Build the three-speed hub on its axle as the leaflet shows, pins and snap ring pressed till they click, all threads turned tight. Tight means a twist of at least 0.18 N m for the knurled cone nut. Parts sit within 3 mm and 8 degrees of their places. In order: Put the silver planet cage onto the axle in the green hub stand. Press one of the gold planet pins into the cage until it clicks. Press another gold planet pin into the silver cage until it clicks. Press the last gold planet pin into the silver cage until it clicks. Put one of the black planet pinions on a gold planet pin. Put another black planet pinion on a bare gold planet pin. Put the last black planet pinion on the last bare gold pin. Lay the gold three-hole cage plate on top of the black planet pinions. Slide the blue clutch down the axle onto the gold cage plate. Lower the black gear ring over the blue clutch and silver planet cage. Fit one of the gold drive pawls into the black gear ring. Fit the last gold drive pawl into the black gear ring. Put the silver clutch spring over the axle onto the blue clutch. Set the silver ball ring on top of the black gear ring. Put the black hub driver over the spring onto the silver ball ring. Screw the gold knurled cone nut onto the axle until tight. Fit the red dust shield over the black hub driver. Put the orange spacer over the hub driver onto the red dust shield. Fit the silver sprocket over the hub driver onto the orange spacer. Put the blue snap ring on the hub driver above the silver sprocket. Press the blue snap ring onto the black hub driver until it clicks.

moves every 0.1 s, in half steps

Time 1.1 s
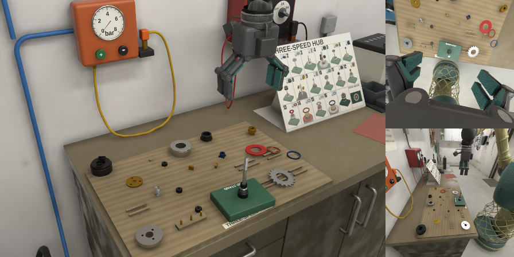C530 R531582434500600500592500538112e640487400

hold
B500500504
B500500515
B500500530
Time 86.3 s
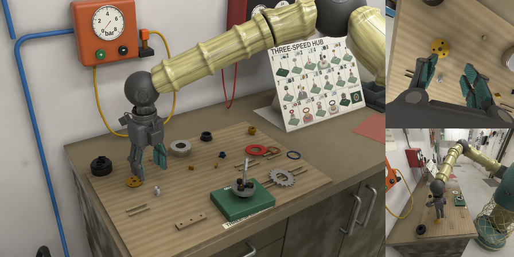C530 R468647452501600500577499564061e578545457

R449520501
R465524501501498502500e474526495
R480528501
R490520503501500502500
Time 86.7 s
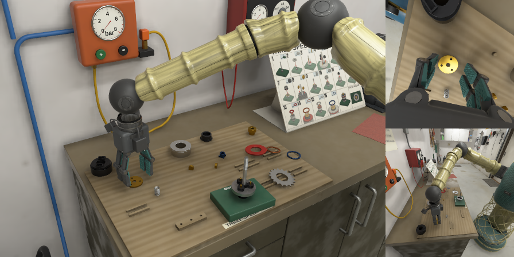C530 R459652453501600500577499564061e571551455

R498508499
hold
R502500499
hold
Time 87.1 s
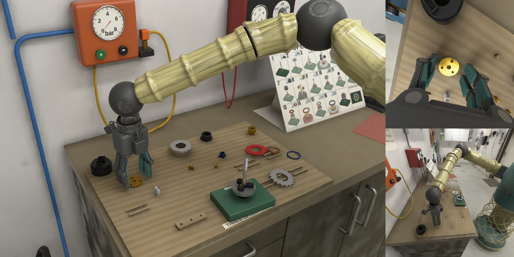C530 R459653453500600500577500564061e570551455

hold
R499512498
R497524497
R498520499
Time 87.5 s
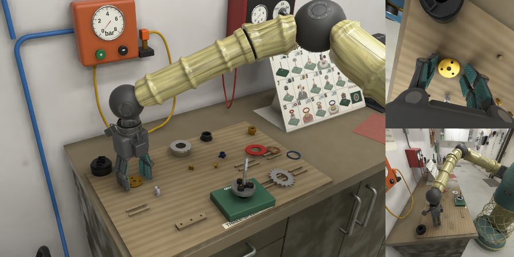C530 R459656453500600500577500564061e569552455

hold
R498504501500500500490
R498504501500500500490
R500504500500500500490
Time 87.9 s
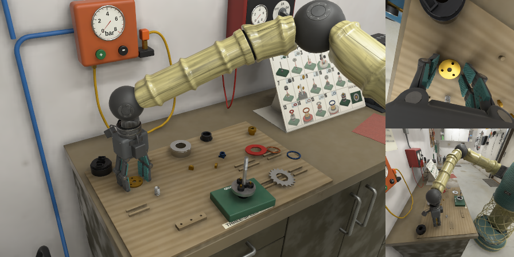C530 R459656453500600500577500564052e569552455

R500506500500500500460
R500506500500500500490
R500508500499500498490
R500508500499500498490
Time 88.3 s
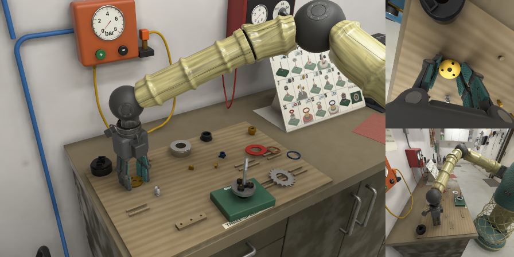C530 R459656453500600500577500564045e569552454

R500508500500500500490
hold
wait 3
R514482498
R529458494500502500500e534472510
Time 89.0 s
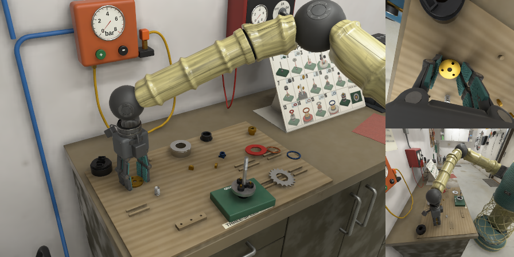C530 R460655452500600500577500564045e570551455

R549436489e553456513
R564432485500502500500e563448512
R576436484499504498500e576446513
R587442483e582448513
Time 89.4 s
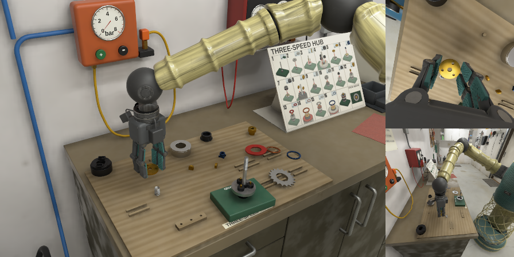C530 R473641449499600501578500562045e585540457

R590444482499504498500e586452512
R592444481e588456510
R592446479499504498500e589460507
R592448479e590462505
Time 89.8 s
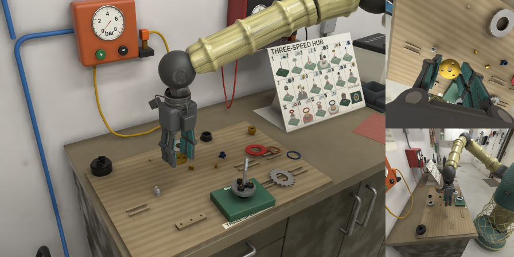C530 R492630445499600501580500560045e604530459

R594450481499504496500e590468505
R594452481499504496500e592474504
R592456481499504498500
R588460480499504498500
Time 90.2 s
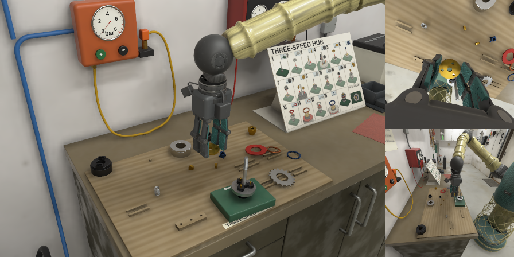C530 R513620441499600501581500558045e625524460

R576470484e577492500
R561484488499502498500
R541502491
R525514493499502498500
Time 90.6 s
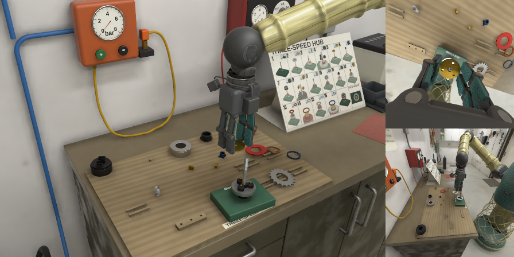C530 R526616438499600501582500557045e639523459

R512512497
R502504499
hold
hold
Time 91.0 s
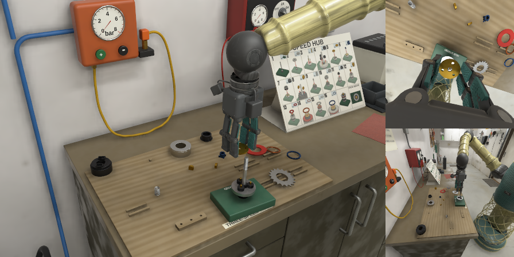C530 R528618437500600500583500556045e639523460

hold
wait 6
R509500487
R518502474
R521500470e515502502
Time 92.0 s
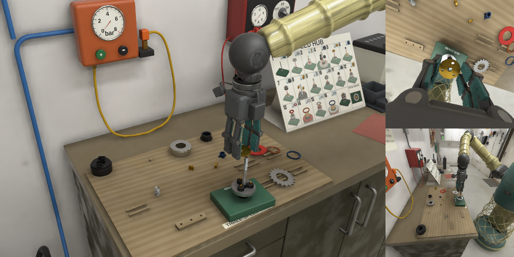C530 R529619436500600500583500556045e640522459

R516500475498498501500e511504503
R509504487e504502501
R503506495e500502500
R501510498e497504503
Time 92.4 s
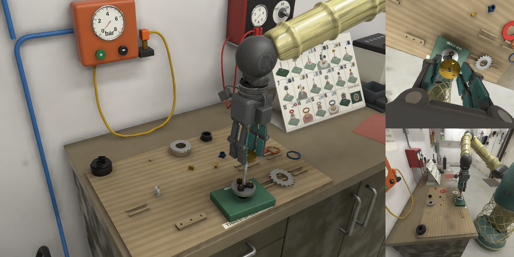C530 R532619431500600500582500557045e642523460

R499512498e495504503
hold
hold
hold
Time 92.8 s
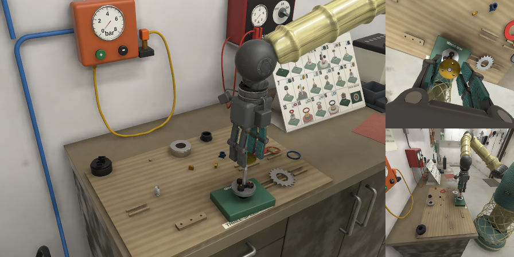C530 R532621431500600500582500557045e641523460

hold
hold
R500526500
R500552500
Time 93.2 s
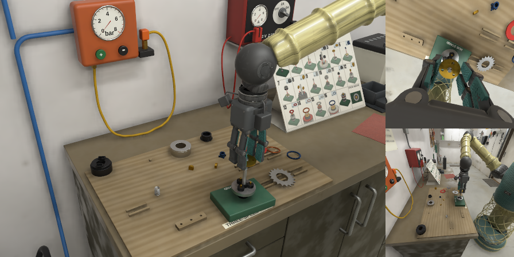C530 R532625431500600500582500557045e641524460

R499564498e476518513
R499562498e477522514
R501548498e482516509
R502532499e489510505
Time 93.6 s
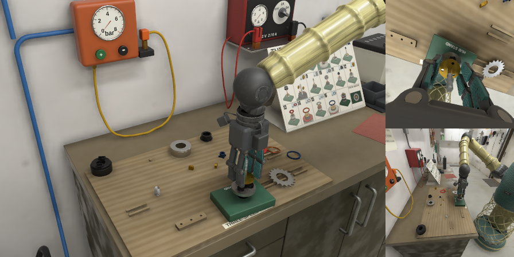C530 R532636431500600500582500557045e636527463

R499518498e493506504
R499512498e495506503
R500506500
hold
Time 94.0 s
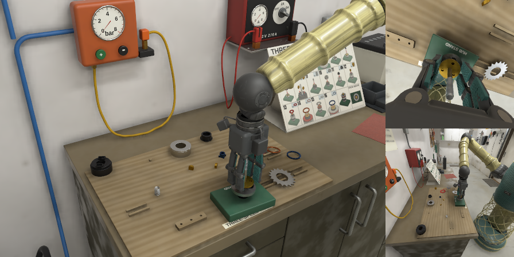C530 R532639431500600500582500557045e635528463

hold
hold
R499500498
hold
hold
R499498498
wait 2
R499504498
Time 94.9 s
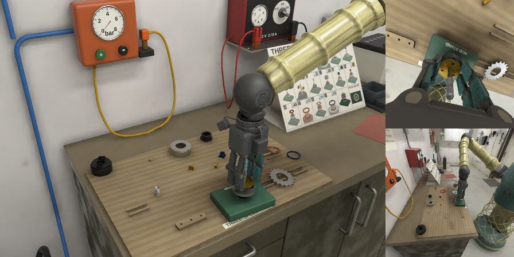C530 R532639431500600500582500557045e634528463

R499508498
hold
R499502498
hold
hold
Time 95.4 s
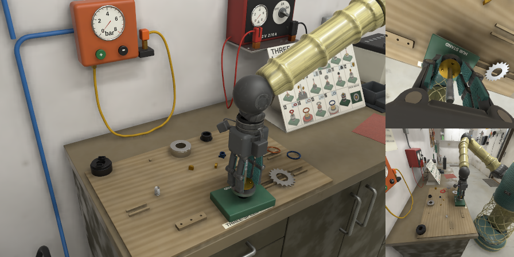C530 R532640431500600500582500557045e634529464

R499500498500500500514
hold
hold
hold
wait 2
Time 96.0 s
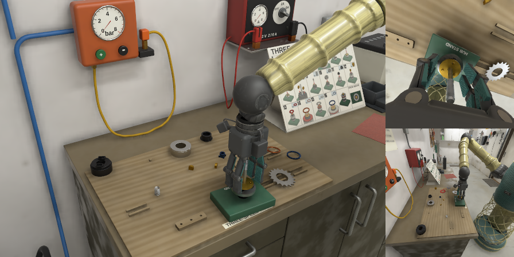C530 R532640431500600500582500557059e634529463

hold
R500474500
R501448502e523486492
R499434502e527486491
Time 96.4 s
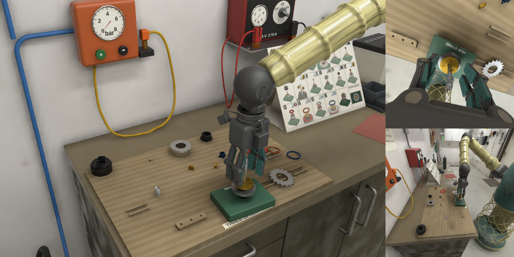C530 R532633432500600500582500557059e636527463

R497434505e524484489
R498436507e522484488
R497438511499500498474e520486490
R494446524500498500500e515494496
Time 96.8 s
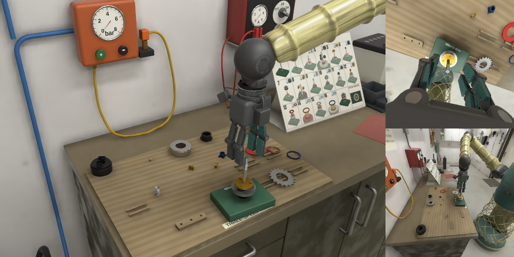C530 R531621433500600500582500557054e642524460

R490460540e513500501
R487484557500498500500e506510507
R484506571499496498500e497520513
R482530579501496498500e489530520
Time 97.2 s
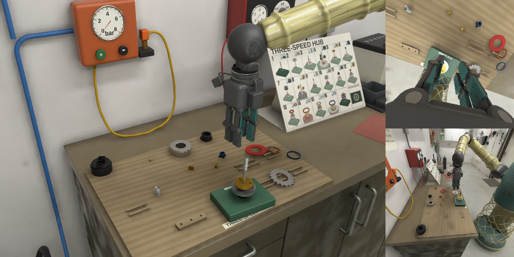C530 R529617447500600499581500559033e643526462

R481548584502496499500
R480560586501496502500
R480562586501496502500
R482564586502494499500e477540523
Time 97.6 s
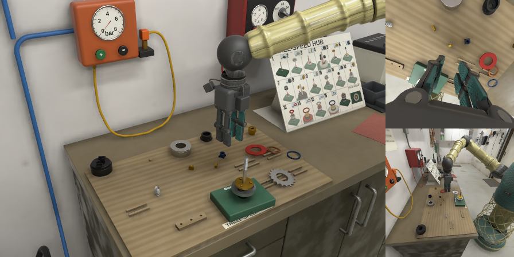C530 R525630466500600499579500561033e639534467

R483564581e477542523
R484560573502496501500e479538520
R486552562e479532516
R488542549502498501500
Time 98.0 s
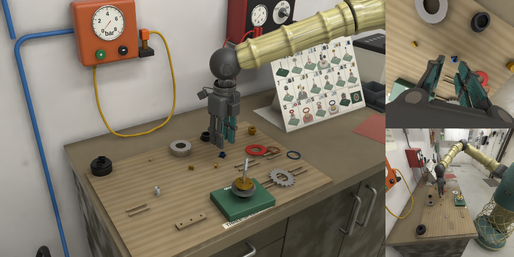C530 R522642482501600499577500564033e634542471

R490536538
R492534525501498502500
R497532513
R499522504
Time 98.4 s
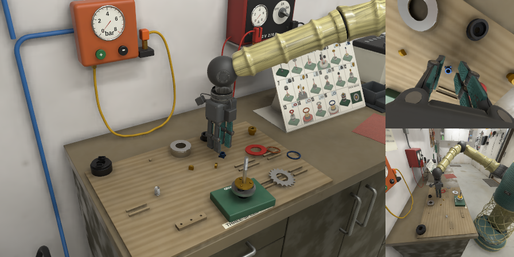C530 R521650487500600499577500564033e631546473

R498510501
hold
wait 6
R500498500
hold
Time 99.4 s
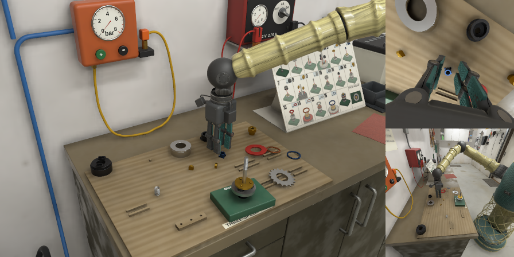C530 R521650487500600500577500564033e631546473

R499498498
hold
R499500498
R500508500500502500500
R502516499500504500500
R500520500e497512505
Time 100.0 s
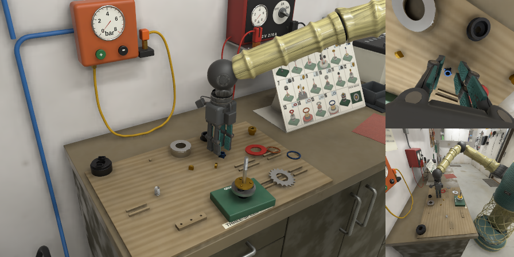C530 R521652487500600500577500563033e630547473

R499518498e497512505
Re497508503
hold
hold
